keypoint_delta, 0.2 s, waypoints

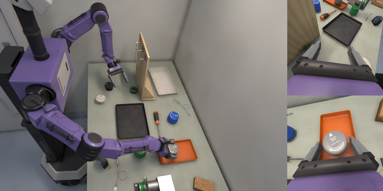R 283 1015 465, 72 67 18, 25 0 -97, 89. L -57 939 912, 50 54 -68, -80 0 -59, 88. Base. Camera 1864, 8 75 65, 99 -11 0

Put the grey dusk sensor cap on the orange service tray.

R459455489500500500500500500 L499500500501499499501499499 B500500500
